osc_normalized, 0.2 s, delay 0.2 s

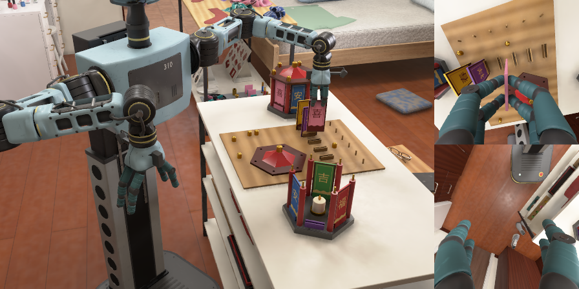R 386 -275 314, 0 0 -100, 0 100 0, 112, tips 19 -66 131, 19 66 131, -19 66 131, -19 -66 131. L 300 586 196, 0 0 -100, 63 -78 0, 0, tips 19 7 131, 19 -8 130, -19 -7 131, -19 8 130. Base. Camera 1118 -829 979, -58 63 -51, 74 68 -1

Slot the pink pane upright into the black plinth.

[0.000, -0.002, 0.000, 0.000, 0.000, 0.000, -1.00, 0.000, 0.000, 0.000, 0.000, 0.000, 0.000, 0.000, 0.000, 0.000, 0.000, 0.000, 0.000, 0.055, -0.116, 0.067, -0.005, 0.011, -0.231, 1.00, 0.000, 0.000, 0.000, 0.000, 0.000, 0.000, 0.000, 0.000, 0.000, 0.000, 0.000, 0.000, 0.000, 0.000, 0.000]
